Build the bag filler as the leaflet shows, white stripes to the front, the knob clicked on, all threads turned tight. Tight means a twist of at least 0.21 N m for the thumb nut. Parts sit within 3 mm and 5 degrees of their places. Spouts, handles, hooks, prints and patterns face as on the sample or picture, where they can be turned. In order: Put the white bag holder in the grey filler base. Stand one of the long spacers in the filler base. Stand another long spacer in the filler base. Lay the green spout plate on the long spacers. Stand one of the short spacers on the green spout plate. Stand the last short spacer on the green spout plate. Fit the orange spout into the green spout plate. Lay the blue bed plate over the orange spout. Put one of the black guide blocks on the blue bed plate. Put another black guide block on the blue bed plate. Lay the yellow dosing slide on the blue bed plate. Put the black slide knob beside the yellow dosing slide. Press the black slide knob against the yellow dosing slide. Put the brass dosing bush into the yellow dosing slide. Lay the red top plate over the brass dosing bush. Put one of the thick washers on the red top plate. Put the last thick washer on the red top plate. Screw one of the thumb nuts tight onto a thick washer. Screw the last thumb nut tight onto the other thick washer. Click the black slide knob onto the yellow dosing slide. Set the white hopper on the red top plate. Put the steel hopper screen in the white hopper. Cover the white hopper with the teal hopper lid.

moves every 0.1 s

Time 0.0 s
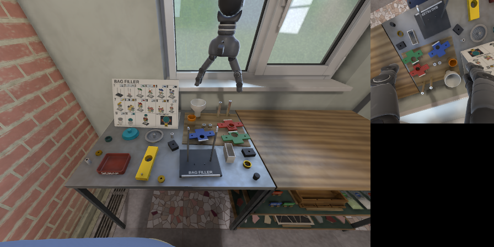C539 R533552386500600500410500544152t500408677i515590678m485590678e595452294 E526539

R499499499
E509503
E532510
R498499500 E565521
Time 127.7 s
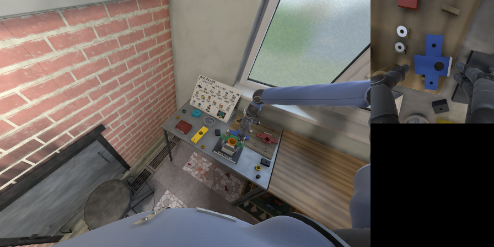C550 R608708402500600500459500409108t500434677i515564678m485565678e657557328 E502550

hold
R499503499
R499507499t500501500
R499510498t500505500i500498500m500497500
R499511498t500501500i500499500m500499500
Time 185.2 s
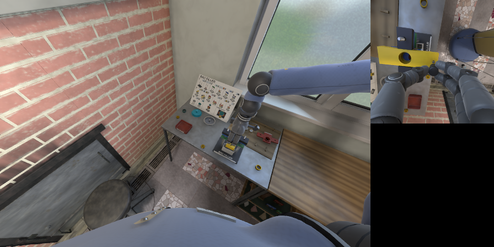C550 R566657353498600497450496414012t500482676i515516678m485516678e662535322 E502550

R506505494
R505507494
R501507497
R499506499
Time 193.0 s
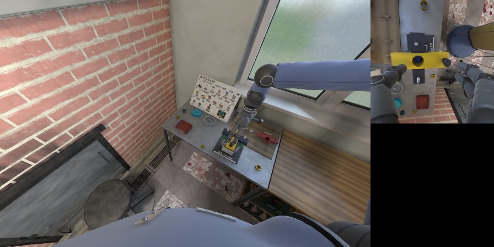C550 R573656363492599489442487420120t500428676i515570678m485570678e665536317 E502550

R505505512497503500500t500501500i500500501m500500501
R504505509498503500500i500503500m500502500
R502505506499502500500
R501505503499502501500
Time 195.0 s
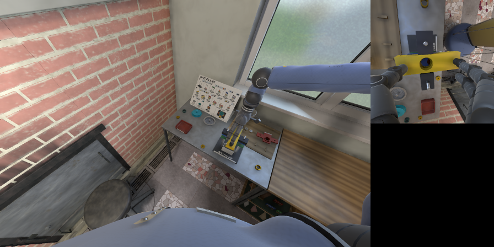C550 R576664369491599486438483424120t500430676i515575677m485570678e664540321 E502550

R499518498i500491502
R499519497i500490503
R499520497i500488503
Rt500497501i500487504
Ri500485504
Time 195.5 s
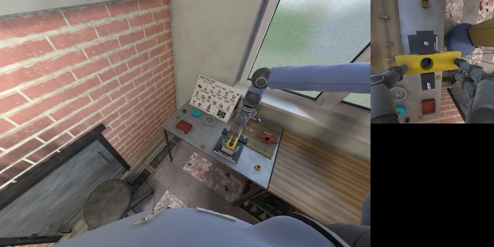C550 R576664370491599486438483424119t500431676i515576676m485570678e663540322 E502550

Rt500496501i500484504
R498519496t500495502i500482505
R498514496i500481505e501506499
R498509496t500494501i500480505e502502498
R499504497i500480504
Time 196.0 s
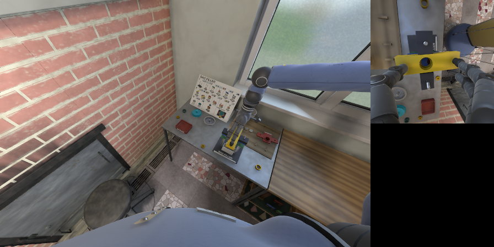C550 R576663369491598485438482424119t500429678i515571679m485570678e663539322 E502550

R499498497
R499494497t500496499i500484502
R499491498i500488501
R499491498t500500499i500499499
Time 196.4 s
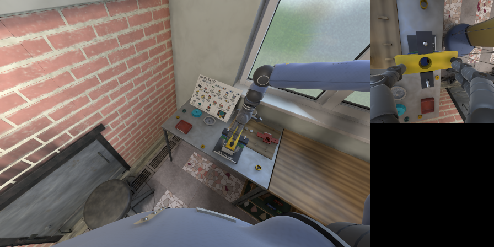C550 R575661368490598484438482424115t500426677i515556681m485570678e663538319 E502550

Rt500503500i500511498
R498498498t500503500i500513498
Ri500511498
hold
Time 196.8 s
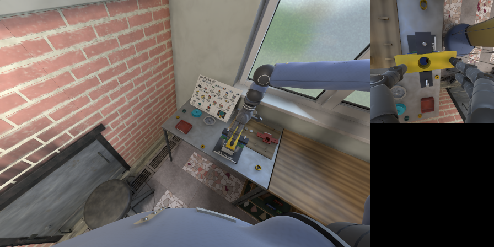C550 R575660368490598485438482424118t500428677i515568679m485570678e664538319 E502550

hold
hold
R499495498
R499491498
R500487498
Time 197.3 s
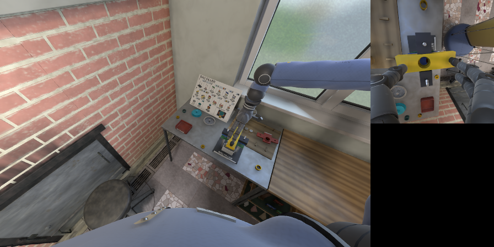C550 R576658367490598485438482424119t500428677i515569678m485570678e664537319 E502550

R503486496501500499500t500507500i500496500m500496500
R511492490t500514500i500488500m500488500
R519500484501500499500i500488500
R525507481502500499500i500488500m500488500e519504473
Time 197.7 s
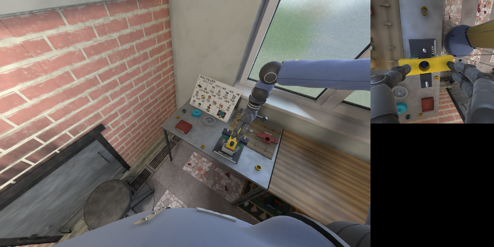C550 R579655365491599486438483424103t500438677i515562678m485563678e668537313 E502550

R527510480502501499500t500503500i500488500m500488500
R527512479502501498500t500503499i500488498m500488499
R527514479t500505500i500488493m500488494
R526515480502500498500t500508500i500488487m500488488
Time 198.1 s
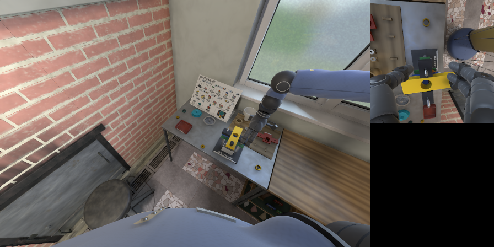C550 R590660357492599489437487424082t500443677i515548677m485549678e676540301 E502550

R526515480t500510497i500487484m500487483
R525515479501500499500t500511492i500489489m500489488
R526516480502500499500t500512486i500497494m500497493e514510468
R525517481502500498500t500513485i500498498m500497498e513507471
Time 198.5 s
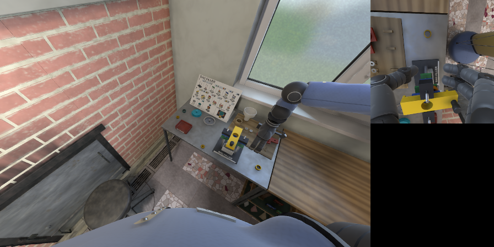C550 R603668348494599491437489423052t500458669i515532661m485532661e682544288 E502550

R524520481502501498500t500510490m500499499
R522522483502501498500t500504502i500497499m500497499
R521525483t500493507i500498500m500499500
R519525485502500499500t500497501
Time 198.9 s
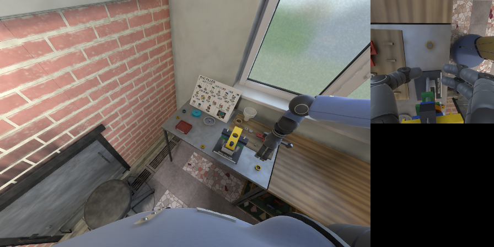C550 R612678342496600493436492424042t500466662i515531659m485531659e686549278 E502550

R517528486502501498500t500502495
R514530489503501498500t500505494
R512532490t500504496
R509533491502500499500t500501499i500498500m500498500
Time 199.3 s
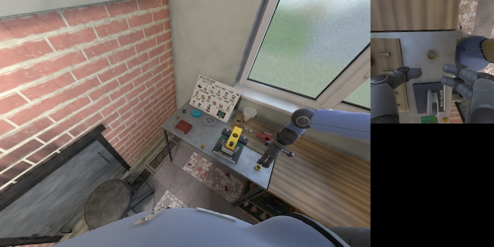C550 R619690337498600496435495424042t500466660i515530660m485531660e687554273 E502550

R506533494503500499500t500501499i500500501m500499500
R503532495503500499500t500501500i500501500
R502528497502500499500i500501500
R500522498502500499500
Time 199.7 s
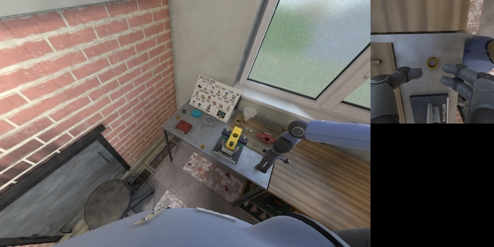C550 R622705334499600498435498424040t500468659i515530660m485530660e687558274 E502550

R499518499
R499512499
R499508499
hold
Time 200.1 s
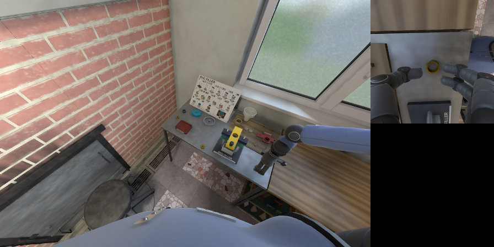C550 R622713334500600500435500424040t500468659i515530660m485530660e686561276 E502550

hold
hold
hold
hold
R499505499
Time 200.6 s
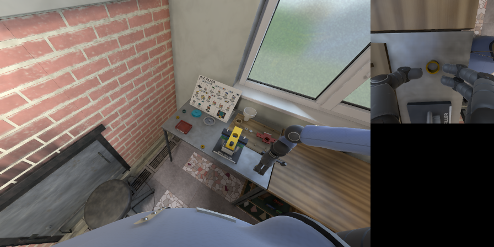C550 R622713334500600500435500424040t500468659i515530660m485530660e686561276 E502550

R499512498500501500500t500501500
R499514498t500503499i500498500m500499500
R499511499t500501500i500500501m500500501
R499506499t500502500i500499500m500499500
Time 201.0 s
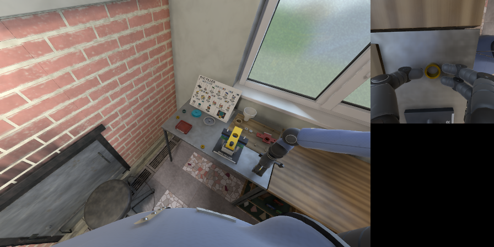C550 R622719334500600500434499424037t500470658i515529660m485530660e685563278 E502550

Rt500500501
hold
Rt500503500i500496500m500496500
Rt500505500i500495500m500495500
Ri500495500m500495500
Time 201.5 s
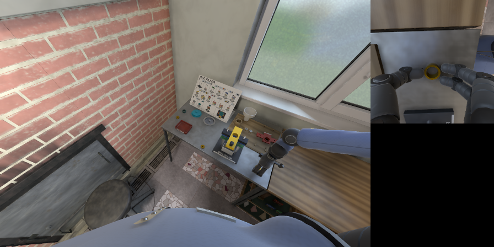C550 R622719334500600500435500424034t500471659i515528660m485527660e685564278 E502550

Rt500503500i500495500m500495500
Rt500502500i500495500m500495500
Rt500498499i500500499m500495500
Rt500499499i500499500m500500499
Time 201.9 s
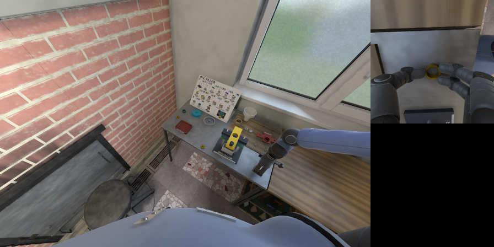C550 R622719334500600500435500424027t500473659i515523660m485522660e685564278 E502550

Rt500502498i500498499m500499499
Rm500500499
Rm500499500
Rt500502500m500498500
Ri500498499
Rm500498499
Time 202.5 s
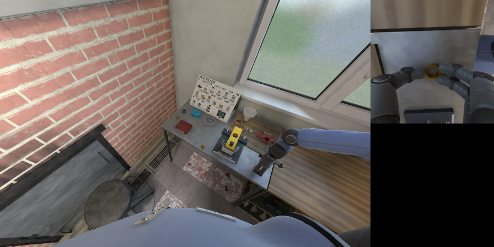C550 R622719334500600500435500424026t500474658i515522660m485522660e685564278 E502550

R499498499t500503500i500497499m500497499
R499492499
R499484499
R498473499500499499500
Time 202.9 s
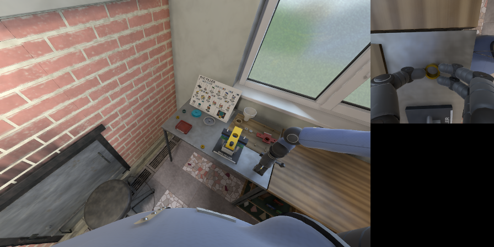C550 R622715334500600500435500424025t500474659i515522660m485521660e686563276 E502550

R496463500t500503498
R490453501500498500500i500497499
R483448501500498500500m500497498
R475447502500498500500
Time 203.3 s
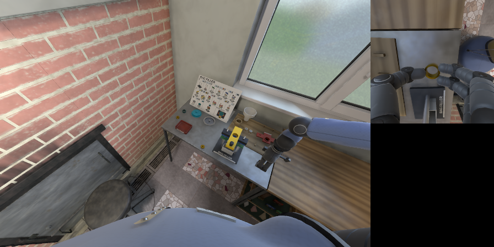C550 R617696335500600501437501423025t500474659i515522660m485521660e688558271 E502550

R468452504499498499500e497486516
R460456506499498499500e492487529
R456461508499498500500e490487534
R456462511499498500500e486487538
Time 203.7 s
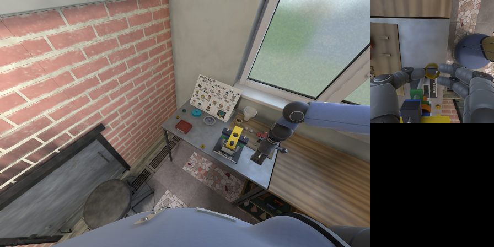C550 R602677337500600501439501421025t500474659i515522660m485521659e685551281 E502550

R458462516500498500500e483483541
R461462523500498500500
R466462529500497500500
R473462535
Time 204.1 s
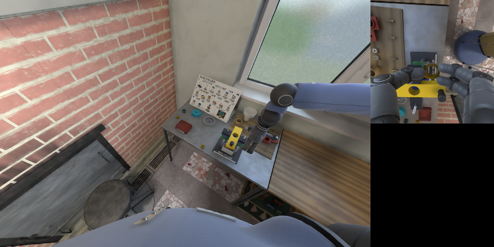C550 R589664346500600501441501419025t500474659i515522660m485521659e678544298 E502550

R477465539500498500500e479478532
R480474544500497500500e477471533
R482487545500497500500e475476533
R487507534500498500500
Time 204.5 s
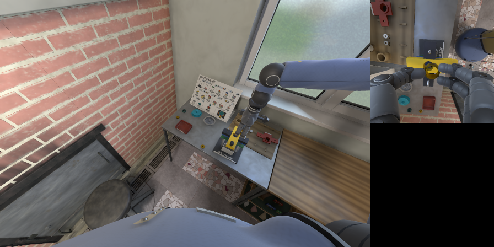C550 R580653367501600501444501417025t500474659i515521660m485521659e668533314 E502550

R493526518500498500500
R497528506501498500500
R499519500
R499509498
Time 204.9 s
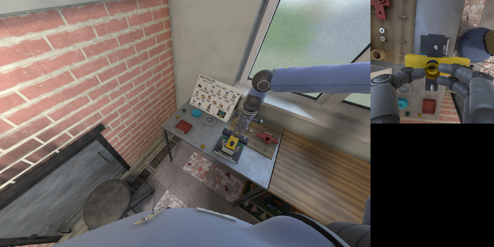C550 R579663370501600500446501416025t500474659i515521660m485521659e664537319 E502550

hold
hold
hold
hold
hold
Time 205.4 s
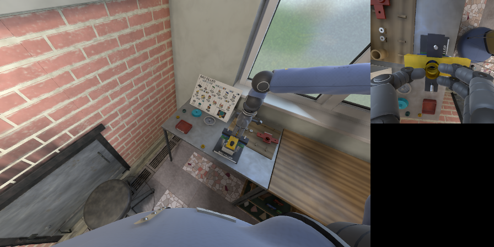C550 R579664370501600501446501416025t500474659i515521660m485521659e664538319 E502550

hold
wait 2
R498503499500500499500
R498508499500500498500
R498509499500500498500
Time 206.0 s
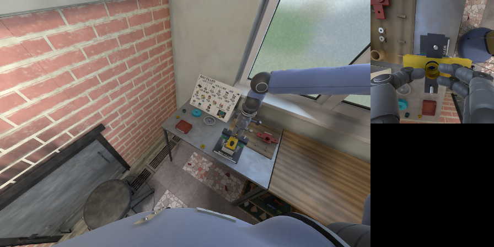C550 R579666370502600501446502416025t500474659i515521660m485521659e663539320 E502550

R499507500500500498500
R499505499
R499504498
hold
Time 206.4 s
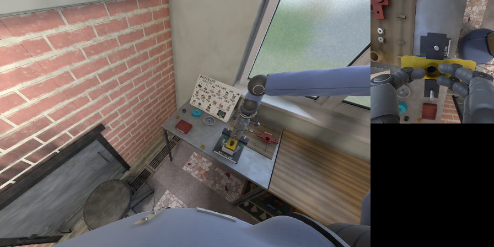C550 R579669370503600501446502416025t500474659i515521660m485521659e662540322 E502550

hold
hold
R498500499
R498502499
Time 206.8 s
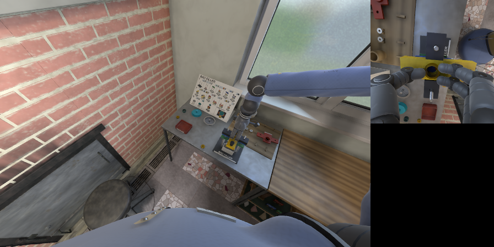C550 R579669370503600501446502416025t500474659i515521660m485521659e662541322 E502550

R499503499e500501500
R499503500
hold
hold
hold
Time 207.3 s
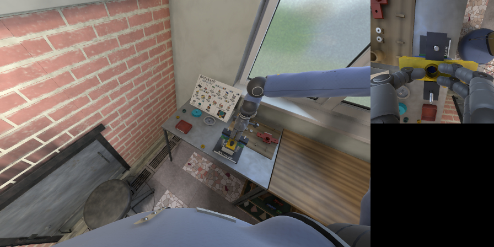C550 R579671370503600501446502416025t500474659i515521660m485521659e661541323 E502550

Rt500502499i500498499m500499500
Rt500501500i500499500
Rt500499500i500501500m500501500
Rt500497500i500503500m500503500
Rt500495500i500505500m500505500
Rt500495500i500505500m500505500
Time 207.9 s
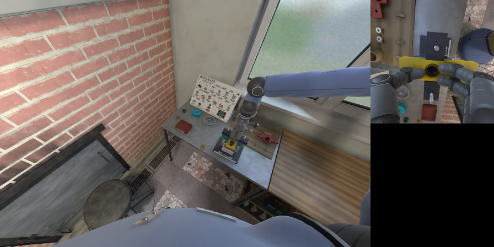C550 R579671370503600501446502416028t500472658i515523659m485523659e661541323 E502550

Rt500495501i500505501m500505501
Ri500504501m500504501
Rt500497501i500504501m500504501
hold
hold
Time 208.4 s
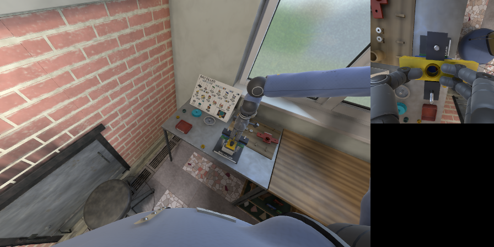C550 R579671370503600501446502416038t500468659i515528659m485528659e661541323 E502550

hold
hold
R499494498t500492501i500509501m500509501
R499486499500501500500i500511501m500510501
R502474500500503500500t500496500i500506501m500506501
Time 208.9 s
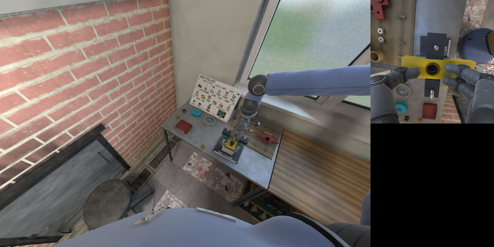C550 R579667370503600501445502416052t500461660i515536660m485535660e662540322 E502550

R507467501500505500500t500501499i500501500m500501500
R522469504500508500500t500503499i500498500e517487477
R537478507500510501500e520492470
R545495510500509501500m500499500e522501469
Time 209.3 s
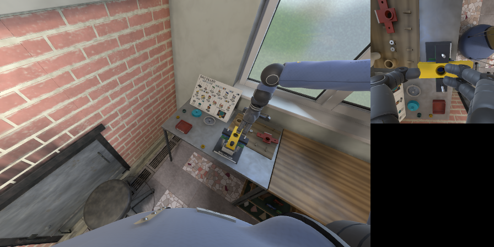C550 R591657373502600501436502423050t500463659i515535660m485535660e668534313 E502550

R546512511500508500500e518511475
R546521512500507500500e514513480
R544525510500506500500
R542525510501506500500
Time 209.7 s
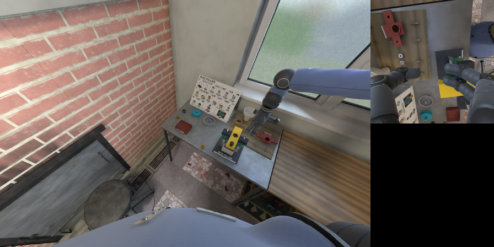C550 R610667377501600500429500430049t500464658i515535660m485535660e674540304 E502550

R543526509501506499500
R544526509501506499500
R544526510501506500500e505510491
R543526510501506500500
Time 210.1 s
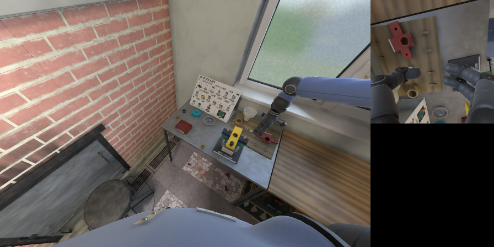C550 R629679382501600500423500437049t500464658i515535660m485535660e677544299 E502550

R543526511501506500500
R542527509501506500500
R543528509501506499500
R540529509501506499500
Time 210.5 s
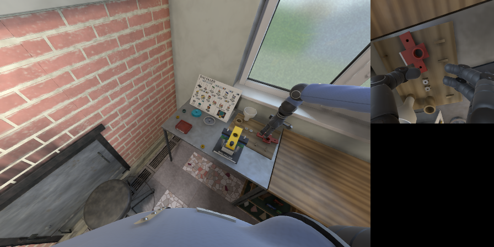C550 R647691386500600500417500444049t500464658i515535660m485535660e678550297 E502550

R536531508501506500500e496513509
R529532506501505500500e495515510
R520529505501504500500e494515510
R510523501501503499500e495514508
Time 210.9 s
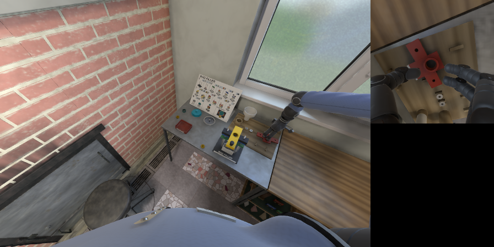C550 R659704389500600499414499450049t500464658i515535660m485535660e676555300 E502550

R503513501501502499500e496511506
R499507498e497507504
R499500499501501500500e499504502
hold
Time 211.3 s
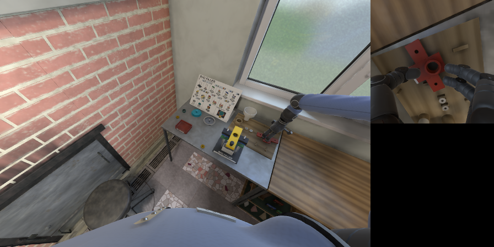C550 R659707389500600500413500451049t500464658i515535660m485535660e675556301 E502550

hold
hold
hold
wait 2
R499502499
